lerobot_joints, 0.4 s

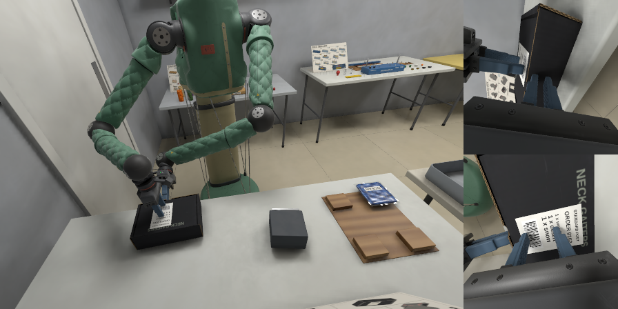R joints 13 49 -23 109 53 -92 -54, 648 -404 89, 5 10 -99, 99 -11 4, 46. L joints 56 -13 -116 82 -10 -95 22, 570 -393 55, 94 -11 -34, -33 4 -94, 12. Torso joints 842. Base. Camera 1259 -244 709, -79 19 -58, 28 96 -8
{"right_j1.pos": 12.6, "right_j2.pos": 48.6, "right_j3.pos": -22.8, "right_j4.pos": 109.0, "right_j5.pos": 53.4, "right_j6.pos": -92.1, "right_j7.pos": -53.9, "right_grip.pos": 41, "left_j1.pos": 55.8, "left_j2.pos": -13.2, "left_j3.pos": -116.0, "left_j4.pos": 82.2, "left_j5.pos": -10.3, "left_j6.pos": -94.7, "left_j7.pos": 21.6, "left_grip.pos": 11, "t1.pos": 842.5, "forward.pos": 0.0, "left.pos": 0.0, "turn_left.pos": 0.0}

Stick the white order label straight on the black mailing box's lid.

{"right_j1.pos": 13.4, "right_j2.pos": 48.1, "right_j3.pos": -23.3, "right_j4.pos": 108.8, "right_j5.pos": 53.4, "right_j6.pos": -92.7, "right_j7.pos": -53.6, "right_grip.pos": 41, "left_j1.pos": 55.8, "left_j2.pos": -13.2, "left_j3.pos": -115.9, "left_j4.pos": 82.1, "left_j5.pos": -10.2, "left_j6.pos": -94.6, "left_j7.pos": 21.6, "left_grip.pos": 11, "t1.pos": 842.2, "forward.pos": -0.1, "left.pos": 0.0, "turn_left.pos": 0.0}
